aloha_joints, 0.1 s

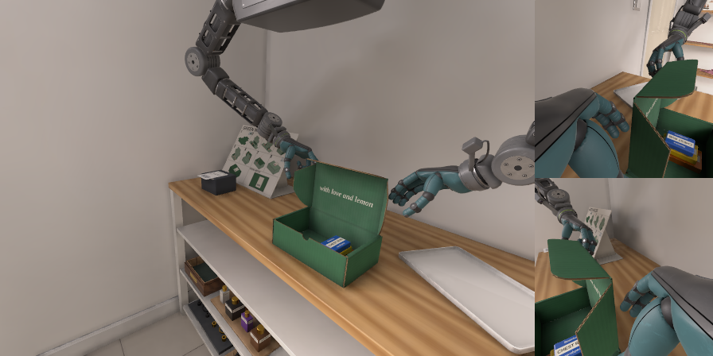R joints 0 77 -78 107 -6 24 67, 109 -234 961, -39 48 -79, 71 70 8, 62, tips 15 8 124, 21 85 126, 4 86 125, -13 86 121. L joints -11 56 -63 112 90 -13 -38, 112 75 958, -40 -47 -79, -68 73 -9, 63, tips 15 -8 124, 24 -86 126, 6 -86 125, -10 -41 66. Torso joints 721. Base. Camera -508 -445 1185, 65 71 -29, 74 -67 3
[-0.195, 0.982, -1.100, 1.958, 1.579, -0.236, -0.658, 0.66, 0.015, -0.008, 0.124, 0.024, -0.086, 0.126, 0.006, -0.086, 0.125, -0.010, -0.041, 0.066, -0.002, 1.338, -1.360, 1.865, -0.101, 0.412, 1.169, 0.64, 0.015, 0.008, 0.124, 0.021, 0.085, 0.126, 0.004, 0.086, 0.125, -0.013, 0.086, 0.121, 0.721, 0.000, 0.000, 0.000]

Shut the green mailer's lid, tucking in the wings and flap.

[-0.139, 0.916, -1.130, 1.935, 1.442, -0.281, -0.483, 0.66, 0.015, -0.008, 0.124, 0.023, -0.085, 0.126, 0.007, -0.086, 0.125, -0.010, -0.041, 0.065, 0.090, 1.288, -1.427, 1.862, -0.218, 0.390, 1.328, 0.65, 0.015, 0.008, 0.125, 0.021, 0.085, 0.126, 0.004, 0.085, 0.125, -0.012, 0.087, 0.121, 0.721, 0.000, 0.000, 0.000]
